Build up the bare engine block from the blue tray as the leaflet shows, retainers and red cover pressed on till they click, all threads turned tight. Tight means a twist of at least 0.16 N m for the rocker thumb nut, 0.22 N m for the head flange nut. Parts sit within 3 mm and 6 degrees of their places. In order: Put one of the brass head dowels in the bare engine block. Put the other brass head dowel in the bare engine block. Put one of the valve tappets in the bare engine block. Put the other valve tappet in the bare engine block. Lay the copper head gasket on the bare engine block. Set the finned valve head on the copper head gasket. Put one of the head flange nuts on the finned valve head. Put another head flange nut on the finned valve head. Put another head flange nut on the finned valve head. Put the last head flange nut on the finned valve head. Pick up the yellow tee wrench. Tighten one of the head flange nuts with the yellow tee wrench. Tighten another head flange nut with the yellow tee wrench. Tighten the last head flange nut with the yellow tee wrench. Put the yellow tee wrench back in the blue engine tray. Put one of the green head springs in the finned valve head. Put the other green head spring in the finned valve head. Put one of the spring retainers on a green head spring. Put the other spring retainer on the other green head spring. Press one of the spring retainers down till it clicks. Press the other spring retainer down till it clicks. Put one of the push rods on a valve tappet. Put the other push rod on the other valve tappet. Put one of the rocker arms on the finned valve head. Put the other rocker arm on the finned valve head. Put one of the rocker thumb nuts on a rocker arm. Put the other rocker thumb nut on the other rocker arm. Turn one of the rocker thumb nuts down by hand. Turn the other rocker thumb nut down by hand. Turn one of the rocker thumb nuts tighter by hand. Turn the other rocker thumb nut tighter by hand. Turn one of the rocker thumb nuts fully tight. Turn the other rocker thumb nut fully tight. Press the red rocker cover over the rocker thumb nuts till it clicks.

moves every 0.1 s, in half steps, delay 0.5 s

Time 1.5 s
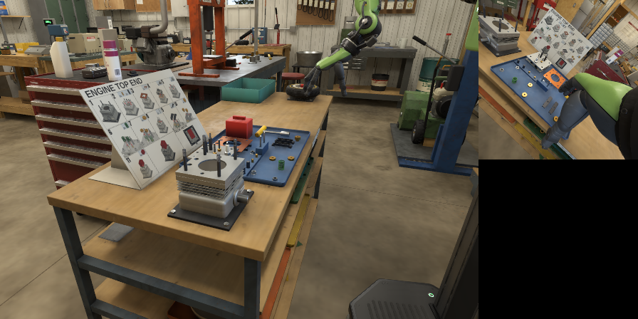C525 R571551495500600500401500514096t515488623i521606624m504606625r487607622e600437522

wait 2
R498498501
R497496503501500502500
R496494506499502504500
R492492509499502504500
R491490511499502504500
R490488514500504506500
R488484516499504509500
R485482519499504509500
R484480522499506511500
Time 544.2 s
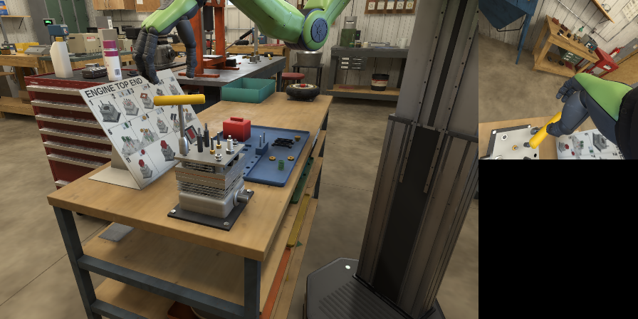C525 R469521396500600503419502442059t515510624i521584625m504584625r488585622e541503446

Rt505502501i500504500m500501500
Rt529516499i501516498m500512501r499504500
Rt550541487i503540488m500536498r499517500
Rt548562469i504545481m500549490r497542489
Rt519570456i504537477m501547481r496547481
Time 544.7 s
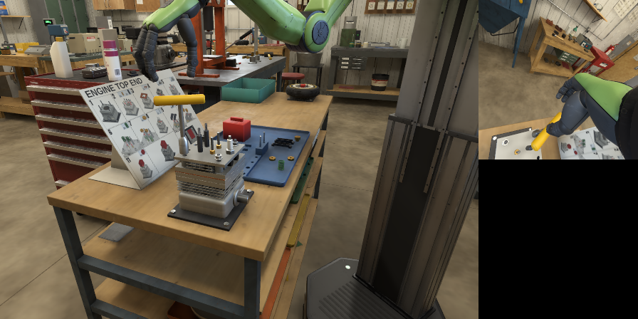C525 R469520396500600500416500445059t515510624i521584625m504584625r488585622e542505447

Rt489556462i502519484m501532480r496537479
Rt484531478i501509491m501515489r498518486
Rt493509493i499499501m500503497
Rt498494506i494477519m499477516r500491507
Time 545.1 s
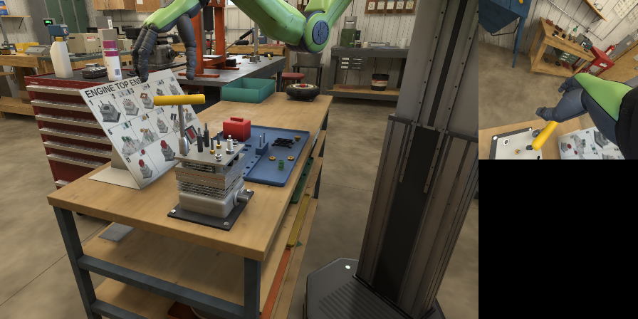C525 R469520396500600500416500445061t557536619i523614619m504610626r487598622e542505447

Rt493479513i491445529m499429517r502452519
Rt482465512i492421521m501403483r505412497
Rt470457501i497436507m503425454r507414458
Rt472464493m502468456r505454446
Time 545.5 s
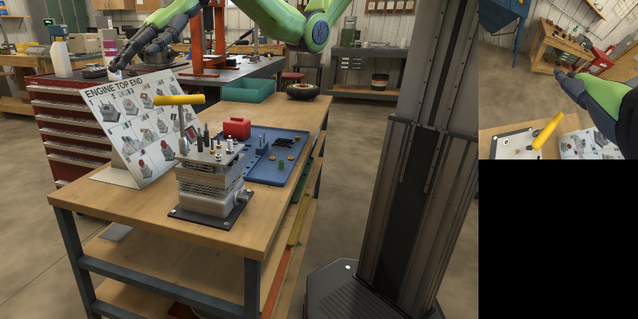C525 R469520396500600500416500445030t560601575i526642599m505651605r483643601e542505447

Rt483478494i501490498
Rt493491496i500496499m500499493
Rt498498498i500496499r500500497
R497504499t498498499i500496499
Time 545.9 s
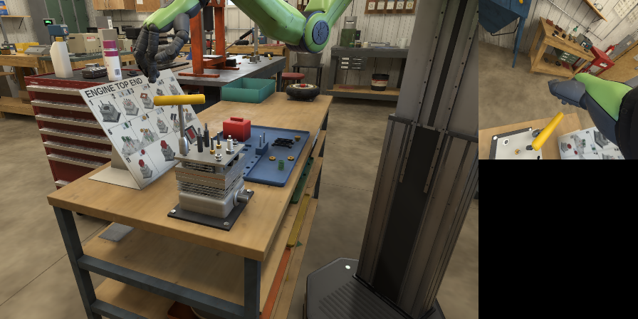C525 R469520396500600500416500445000t541568588i516564628m505550596r488551600e542505447

R497512499t498498499
R497522499t497499499
R500538500
R500544500
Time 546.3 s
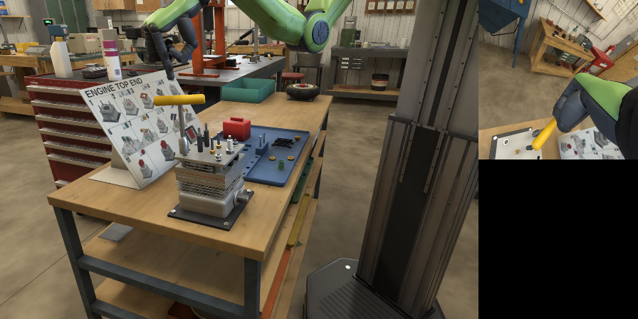C525 R469520396500600500416500445000t524546582i517551626m506544575r490540567e542505447

R500544500
R500536500
R500524500
R494512500
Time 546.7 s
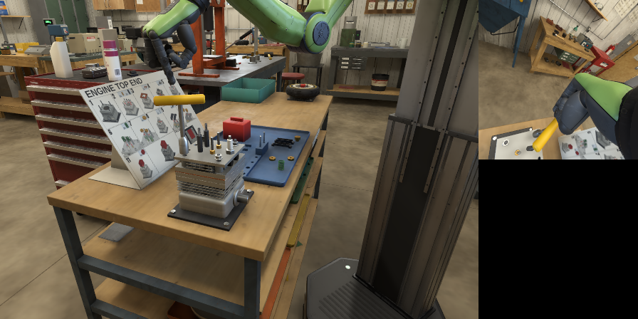C525 R469524395500600500416500445000t521544581i517548625m506543574r490540566e542505447

R484504503500504500500
R475500514498508501500
R468498531498514501500
R475500548500516500500
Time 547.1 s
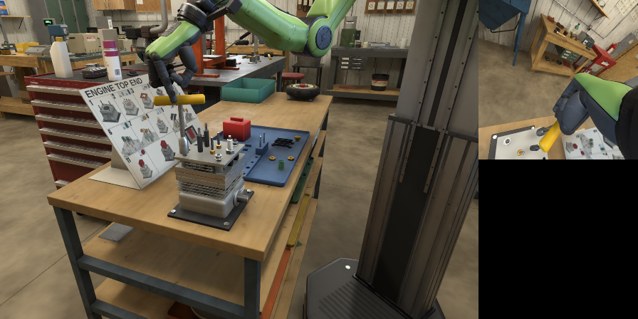C525 R469532395500600500416501445000t521544580i517548625m506543574r490540566e544508449

R492500555500516500500
R513502555500514500500
R532500547500508500500i500499500
R546500532
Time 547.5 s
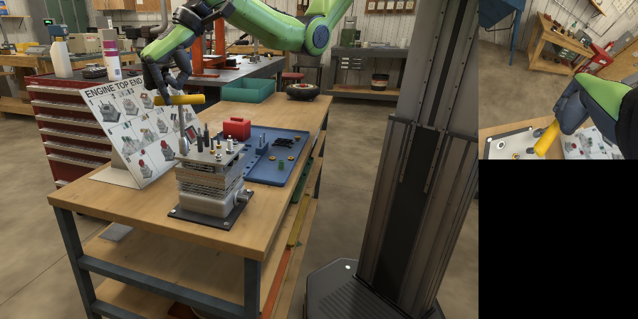C525 R464533398500600500413500450000t521544580i517548625m506543574r490540566e542507451

R554500512500494500500
R553500487500488500500
R547500468502482499500
R532500454501480497500
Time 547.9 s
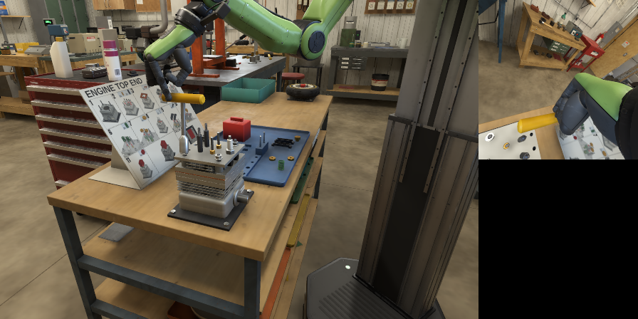C525 R466533409500600500409500459000t521544580i517549625m506543574r490540566e544511458

R513502443499482498500
R490500442500486500500
R472500450500492500500
R456500466i500502501
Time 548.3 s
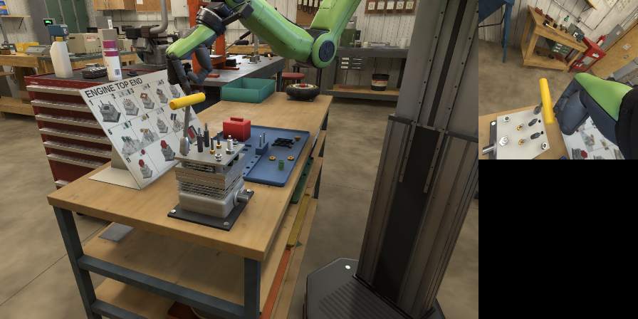C525 R475533409499600500411499454000t521544580i517547624m506543574r490540566e550515460

R447500485500506500500
R446498509500512500500
R452498528499516503500i499503501
R467500542499516503500
